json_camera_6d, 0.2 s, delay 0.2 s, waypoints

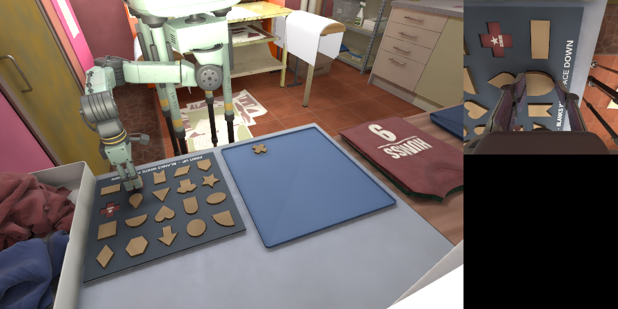R -308 70 739, 5 76 65, -32 -60 73, 53. Base. Camera 558, -5 -76 -65
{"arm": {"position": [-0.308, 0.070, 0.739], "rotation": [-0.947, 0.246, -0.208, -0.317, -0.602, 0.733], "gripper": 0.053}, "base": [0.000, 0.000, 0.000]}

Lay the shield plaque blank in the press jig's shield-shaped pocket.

{"arm": {"position": [-0.305, 0.079, 0.746], "rotation": [-0.946, 0.247, -0.209, -0.318, -0.602, 0.732], "gripper": 0.047}, "base": [0.000, 0.001, 0.000]}
